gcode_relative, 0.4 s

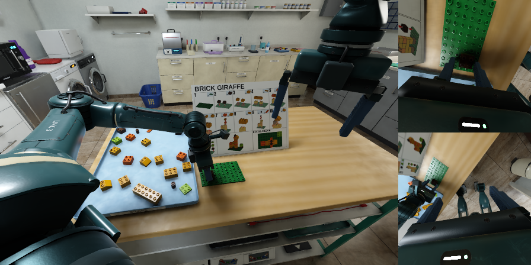R 444 6 315, 0 0 -100, 0 -100 0, 110. L 426 218 37, 13 -15 -98, -75 -66 0, 43. Base. Camera 103 47 479, 68 43 -59, 54 -84 0

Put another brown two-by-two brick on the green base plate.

T2 G91 G1 X6.1 Y70.7 Z24.9 A2.3 B1.5 C-2.3 S43.5
